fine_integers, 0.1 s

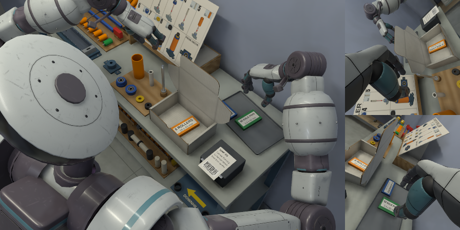R 739 -176 1044, -1 0 -100, 33 94 -1, 62, tips 21 17 153, 30 99 155, 6 99 155. L 653 245 1140, 42 6 -91, -16 99 0, 36, tips 21 -30 153, 30 -86 154, 6 -86 154. Base. Camera -40 -378 1895, 49 36 -79, 59 -81 0
73886,-17568,104381,-5206,-30920,90,6171,2099,1689,15296,3002,9900,15451,576,9900,15453,65276,24475,113975,-2205,26982,432,3573,2144,-2979,15290,2967,-8604,15444,607,-8580,15446,0,0,0

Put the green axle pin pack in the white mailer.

75230,-17347,98780,-5361,-31007,100,6204,2110,1634,15299,3005,9881,15449,579,9929,15451,65251,24458,113997,-2205,26981,422,3584,2155,-2970,15288,2963,-8624,15417,604,-8512,15450,0,-1,0
